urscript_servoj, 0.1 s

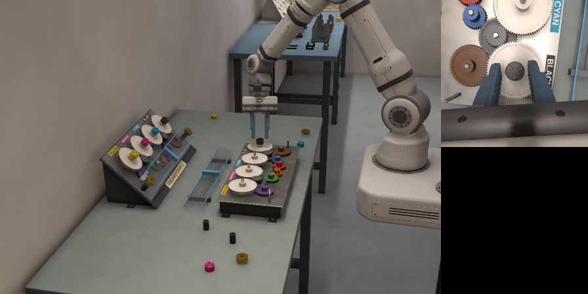R joints 16 27 115 28 55 -139, 494 -34 105, -10 43 -90, 97 24 1, 31. Torso joints 503. Base. Camera 105 1619 823, 28 -87 -41, -96 -29 -3
servoj([0.2769, 0.4696, 2.0043, 0.4884, 0.9580, -2.4297])
rq_move(184)
set_torso([0.503])
set_base([0.000, 0.000, 0.0000])

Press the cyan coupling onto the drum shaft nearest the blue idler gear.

servoj([0.2993, 0.4255, 2.0351, 0.4827, 0.9345, -2.3719])
rq_move(172)
